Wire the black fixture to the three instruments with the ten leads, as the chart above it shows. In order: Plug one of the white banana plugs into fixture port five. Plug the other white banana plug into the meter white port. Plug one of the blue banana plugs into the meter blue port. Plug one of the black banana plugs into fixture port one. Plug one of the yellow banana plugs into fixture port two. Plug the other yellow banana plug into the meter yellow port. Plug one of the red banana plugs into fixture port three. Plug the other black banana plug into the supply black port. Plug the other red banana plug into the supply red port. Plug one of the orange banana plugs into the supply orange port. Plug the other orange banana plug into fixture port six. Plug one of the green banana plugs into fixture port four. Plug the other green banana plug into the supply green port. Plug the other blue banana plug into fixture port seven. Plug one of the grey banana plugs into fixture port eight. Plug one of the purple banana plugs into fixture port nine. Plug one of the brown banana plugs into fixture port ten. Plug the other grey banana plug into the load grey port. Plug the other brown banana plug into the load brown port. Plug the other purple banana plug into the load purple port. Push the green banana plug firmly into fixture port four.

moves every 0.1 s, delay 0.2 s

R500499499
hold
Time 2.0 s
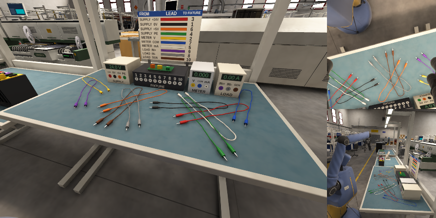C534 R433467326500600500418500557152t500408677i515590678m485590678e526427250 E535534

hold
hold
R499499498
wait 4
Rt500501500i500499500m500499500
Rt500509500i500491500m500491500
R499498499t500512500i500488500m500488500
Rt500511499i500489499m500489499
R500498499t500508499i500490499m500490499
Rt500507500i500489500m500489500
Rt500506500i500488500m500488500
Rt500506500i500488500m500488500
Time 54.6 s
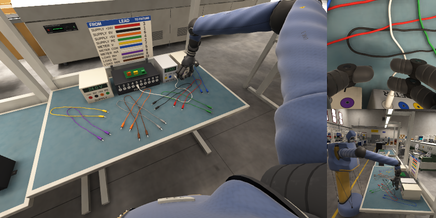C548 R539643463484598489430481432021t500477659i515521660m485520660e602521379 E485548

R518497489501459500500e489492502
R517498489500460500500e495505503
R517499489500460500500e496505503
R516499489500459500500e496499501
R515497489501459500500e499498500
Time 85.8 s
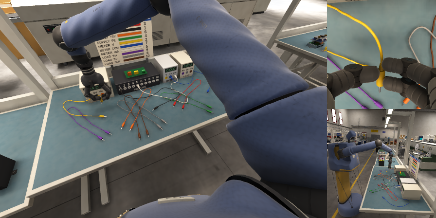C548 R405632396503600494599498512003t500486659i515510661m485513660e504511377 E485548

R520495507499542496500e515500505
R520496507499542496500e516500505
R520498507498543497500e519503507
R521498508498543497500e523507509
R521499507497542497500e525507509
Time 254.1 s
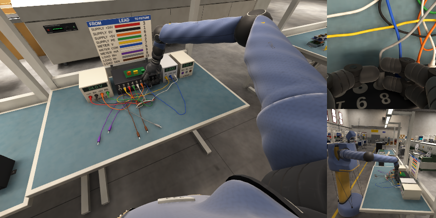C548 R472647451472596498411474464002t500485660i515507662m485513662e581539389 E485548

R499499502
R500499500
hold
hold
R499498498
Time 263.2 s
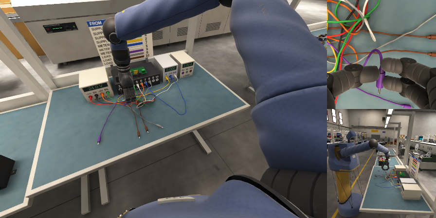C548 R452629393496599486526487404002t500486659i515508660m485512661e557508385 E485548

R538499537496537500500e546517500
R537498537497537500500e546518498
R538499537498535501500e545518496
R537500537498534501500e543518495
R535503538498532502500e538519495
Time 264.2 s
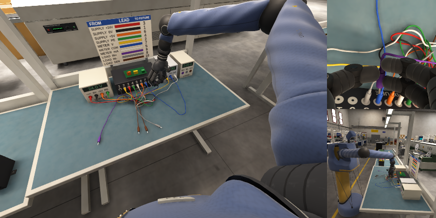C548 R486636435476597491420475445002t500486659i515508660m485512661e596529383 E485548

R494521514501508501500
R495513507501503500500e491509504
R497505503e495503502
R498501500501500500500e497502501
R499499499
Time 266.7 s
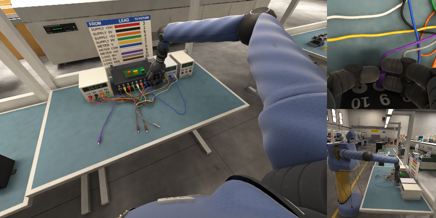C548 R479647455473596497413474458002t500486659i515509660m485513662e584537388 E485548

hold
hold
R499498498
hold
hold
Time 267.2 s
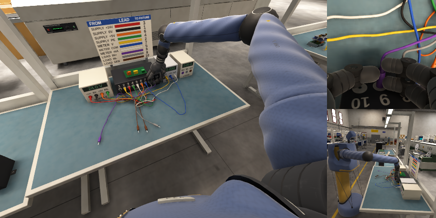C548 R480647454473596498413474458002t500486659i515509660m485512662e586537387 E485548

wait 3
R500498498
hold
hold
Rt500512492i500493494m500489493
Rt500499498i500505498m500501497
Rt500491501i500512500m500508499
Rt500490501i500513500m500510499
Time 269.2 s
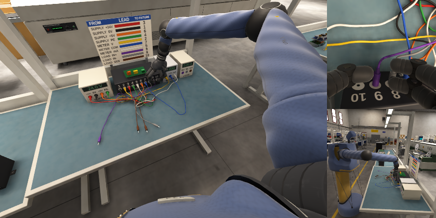C548 R482636444474596494421475444022t500477658i515521660m485521660e590531385 E485548

R486493450500461498500e481480501
R485497452500459498500e475480502
R486499454500458498500
R486498456501458499500
R486499457501457499500
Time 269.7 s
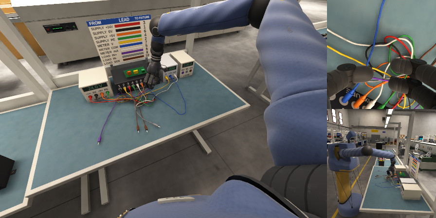C548 R477634422485597482470478407022t500477658i515521660m485521660e582520385 E485548

R487499458501458499500e464478500
R486498459501459499500
R487497460501459499500
R487499459501458500500
R487499458501458500500
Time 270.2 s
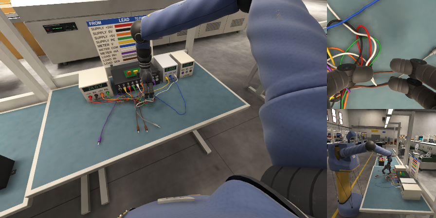C548 R470634400502598480544481412022t500477658i515521660m485521660e566508384 E485548

R487498457501459501500e467480494
R486498457501459501500e467479492
R486500454500459501500e467482492
R486504453500459501500
R487514455500461501500
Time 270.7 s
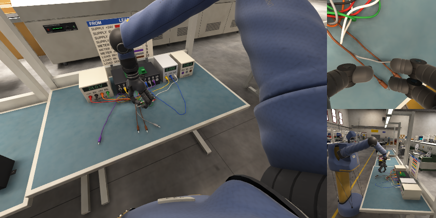C548 R464634377513598488593484468022t500477658i515521660m485521660e548497381 E485548

R489524461500465501500
R492531473500472501500
R495530485499480502500e482515504
R499524494499489501500
R500515498500496501500
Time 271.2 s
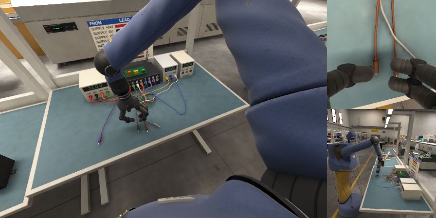C548 R459648361516599497596486525022t500477658i515521660m485521660e533499381 E485548

R500506498
hold
hold
R499499499
R499500499
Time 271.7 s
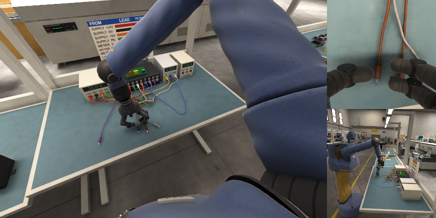C548 R459652361515599498595486528022t500477658i515521660m485521660e532501381 E485548

R499502499
R500504499500501500500
R500504498
R499504498501501499500
R499505498501501499500
R499505498
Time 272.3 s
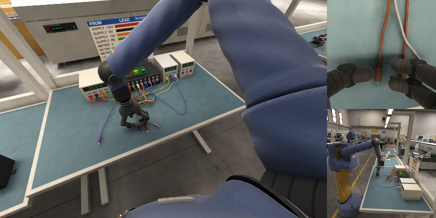C548 R459654360515599498595486527022t500477658i515521660m485521660e530503382 E485548

R500504499
R500504499
R499505499
R499505499
R499505499
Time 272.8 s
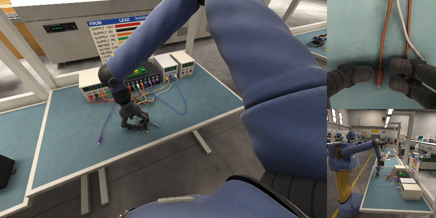C548 R459657360516599498595486527022t500477658i515521660m485521660e529506382 E485548

R499505498
R500498499
Rt500498502
hold
hold
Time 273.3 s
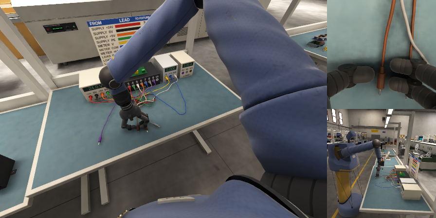C548 R459658360515599498595486527021t500478658i515521660m485521660e530507383 E485548

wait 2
R499498499t500505500i500495500m500495500
hold
R499498499i500495500m500495500
Rt500503500i500495500m500495500
Rt500503500i500495500m500495500
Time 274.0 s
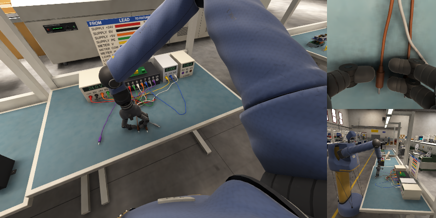C548 R459658360515599498595486527014t500481658i515517660m485517660e529506383 E485548

Rt500503500i500495500m500495500
Rt500504500i500495500m500495500
Rt500504500i500495500m500495500
Rt500499500i500499500m500499499
Rt500506496i500496497m500494496
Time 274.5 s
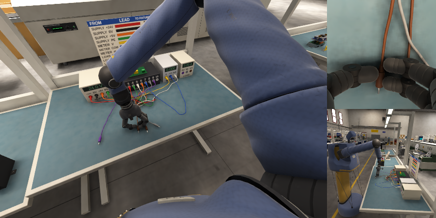C548 R459658360515599498595486527004t500485659i515510660m485512661e529506383 E485548

Rt500513491i500491494m500489493
Rt500518488i500487492m500485491
hold
Rt500518489i500487492m500483491
Rt500518488
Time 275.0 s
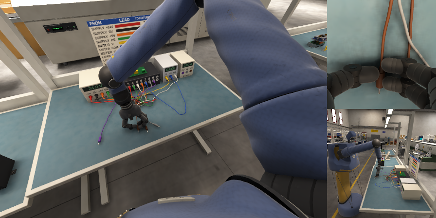C548 R459658360515599498595486527003t500485658i515509660m485512661e529506383 E485548

R499494499i500486491
R499487499
R499474499500505500500
R500461499500512500500
R502452504500520499500
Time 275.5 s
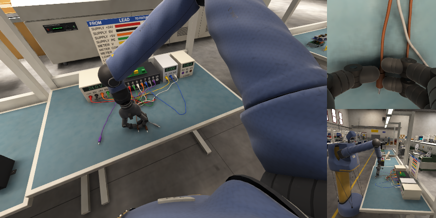C548 R459654360515599498595486526002t500486659i515509660m485512661e531503382 E485548

R506450511500528498500e529477494
R511458523499534498500e536485497
R517470535499538498500e542497501
R521483543499541498500e544509505
R523492545499543498500e543517507
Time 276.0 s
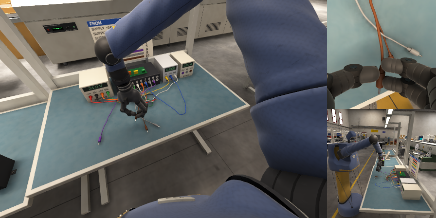C548 R464630370514599489595484472002t500486659i515509660m485512661e549494380 E485548

R523498544499543498500e541521507
R522500542499542498500e539522506
R521499540499542499500e539522504
R521499540500542499500e539522503
R522499540500543499500e539523501
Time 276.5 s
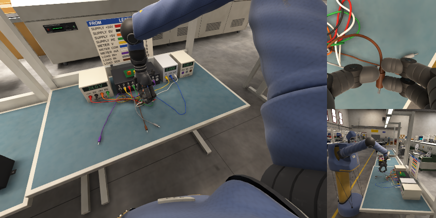C548 R475628391505598479553480418002t500486659i515509660m485512661e571503382 E485548

R522500541499543500500e538524500
R522499541499542500500e537523498
R522498542499542500500e536522497
R522502543500542500500e532523497
R520505546500542501500e527525498
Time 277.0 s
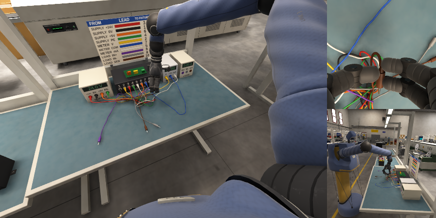C548 R486628413488597479479477405002t500486659i515509660m485512661e591514381 E485548

R515514545500539501500e520528500
R508523543500536501500e510529503
R501529536501530501500
R495530527501523500500
R493524518501514500500
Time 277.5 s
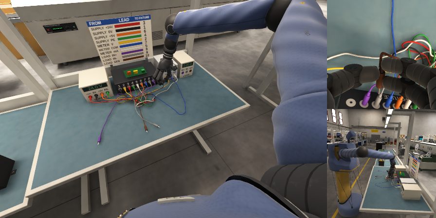C548 R494636438476596490422474443002t500486659i515509660m485512661e600528382 E485548

R493517510501507500500
R495508504
R497503500
R499499499
hold
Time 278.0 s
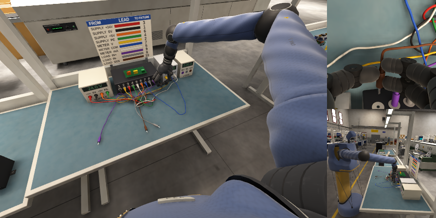C548 R492646446474596495412474459002t500486659i515509660m485512661e597534383 E485548

R499498499501500500500
R498499502
R496499507501499501500
R494499511
R493498512
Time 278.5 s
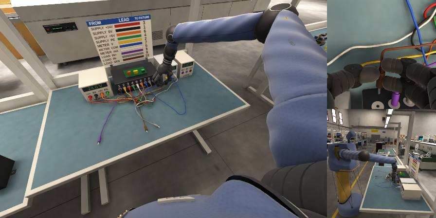C548 R491647448474596496413474458002t500486659i515509660m485512661e596535384 E485548

R493498510
R494498509
R496498509
R496498508
R496498507
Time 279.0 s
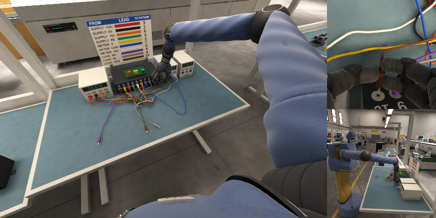C548 R488646454473596496413474458002t500486659i515509660m485512661e591535386 E485548

R495498508
R495498509t500519488m500482490e488499503
R495498510
R495498508
hold
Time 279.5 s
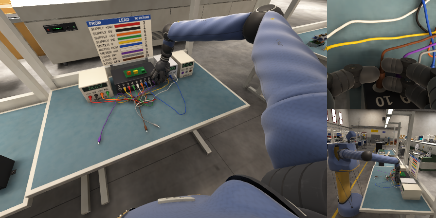C548 R487647457473596496413474458002t500486659i515509660m485513661e586535387 E485548

R497498505
R499498501
R499498500
R499498500
hold
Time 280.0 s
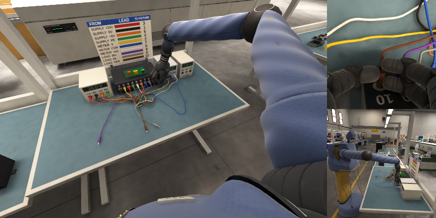C548 R487647457473596496413474458002t500486659i515509660m485513661e587535387 E485548

hold
R499498498
hold
hold
hold
Ri500485491
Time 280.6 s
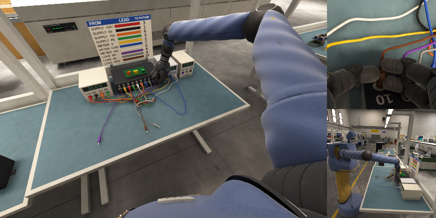C548 R487647457473596496413474458002t500486659i515509661m485512661e588535386 E485548

Rt500513491i500491493m500487492
Rt500502497i500502497m500498496
Rt500492500i500511499m500508498
R500498499t500490501i500513500m500509499
Rt500490501i500511501m500509500
Rt500496500i500505501m500504501
Rt500500499
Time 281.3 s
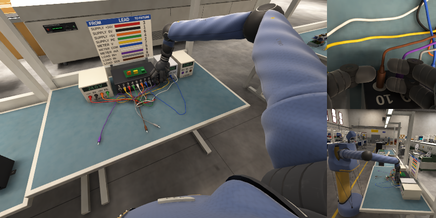C548 R487646457473596496413474458021t500477659i515520660m485520659e588535386 E485548

R500498498
R502492496
R504485493500499500500
R507477484500491499500
R508473473501481499500
R504476463501471498500
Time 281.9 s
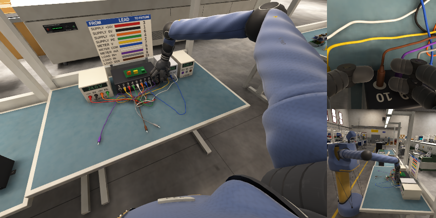C548 R489641453474596495415474454022t500477658i515522660m485522660e591531385 E485548

R500484456501463497500e492474497
R496492456501458497500e484474499
R495496459501458498500e480477500
R495498461501458498500
R496499462502458498500
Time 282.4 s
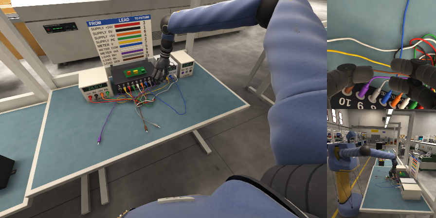C548 R490634433484598485461480410022t500477658i515522660m485522660e589518383 E485548

R495498463502458499500
R495499464502458499500e480479498
R495498466502458500500e479478497
R496498466502458500500e481481497
R496498467502459501500e485482496
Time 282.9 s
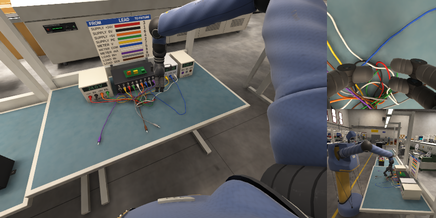C548 R488635416497599483528484405022t500477658i515522660m485522660e579506381 E485548

R495498467502459502500e488484496
R496499466501459502500e496498500
R496498466501459502500e498501501
R497499466501459502500
R495498466500458503500
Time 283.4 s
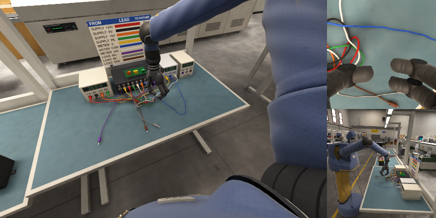C548 R487634399506599489587489451022t500477658i515522660m485522660e576499380 E485548

R495499464500459503500
R496498464500459503500e494488495
R496500462499459503500e493488495
R496504461498459502500e492493498
R496513462498459502500e490502502
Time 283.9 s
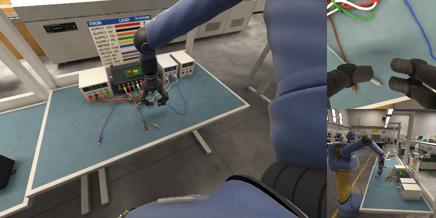C548 R485634381507600496597494526022t500477658i515522660m485522660e572492377 E485548

R496522465498460503500e489510506
R497530474498466502500e487516509
R499531486498474501500e490520511
R499526493498484501500e496523510
R499517497499493501500e503522509
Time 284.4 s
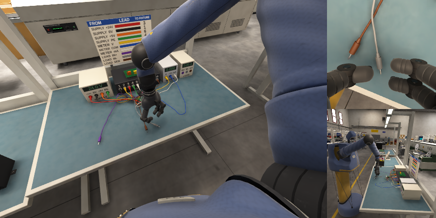C548 R483647364506600497554499584022t500477658i515522660m485522660e564496380 E485548

R500508498e506516506
hold
hold
hold
R499504500
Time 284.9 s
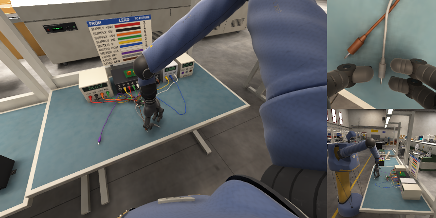C548 R483652363505600497549500587022t500477658i515522660m485522660e564502383 E485548

R499509502
R499511502
R499510500501500500500
hold
R499501498
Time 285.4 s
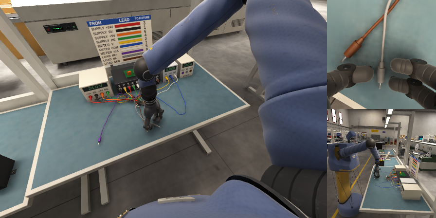C548 R483656364505600497549500587022t500477658i515522660m485522660e563506384 E485548

hold
hold
Rt500505500i500496500m500496500
Ri500495500m500495500
Rt500505500i500495500m500495500
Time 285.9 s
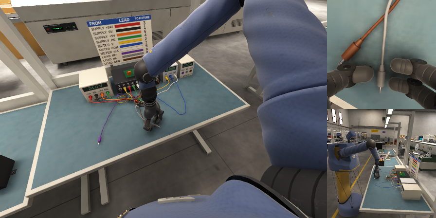C548 R483658364505600497549500587018t500479658i515520660m485520660e563506384 E485548

Rt500503500i500495500m500495500
Rt500503500i500495500m500495500
Rt500503500i500495500m500495500
Rt500503500i500495500m500495500
Rt500504500i500495500m500495500
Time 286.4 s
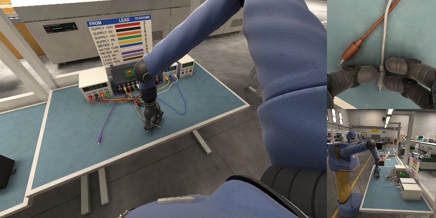C548 R483658364505600497549500587007t500484659i515513660m485513660e563506384 E485548

Rt500499500i500495500m500500499
Rt500503497i500498498m500496497
R500499499t500510493i500494495m500491494
Rt500517489i500489492m500486492
Rt500518488i500488492m500485491
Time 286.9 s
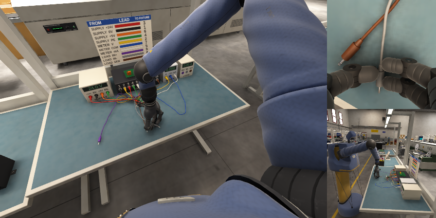C548 R483657364505600497549500587004t500484659i515510660m485512660e563506384 E485548

Rt500519487i500487492m500484491
R499499499
hold
hold
R499491499
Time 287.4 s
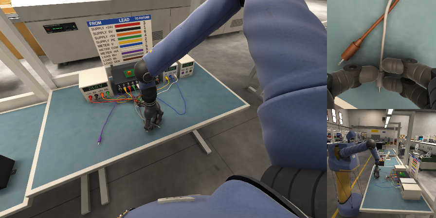C548 R483657364505600497549500587004t500485659i515509660m485512660e563506384 E485548

R499481499500501500500
R500467499500507499500
R501456500500514499500e517474488
R505450507500522500500e527471484
R512452515500527500500e534476483
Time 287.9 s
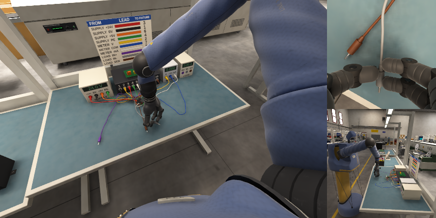C548 R484642365505600497561499579004t500485659i515509660m485512660e568498381 E485548

R520463526500532500500e542488486
R527477536499535500500e545499489
R532489541499538499500e544509493
R532495543500540499500e541516495
R532499542501541499500e538517495
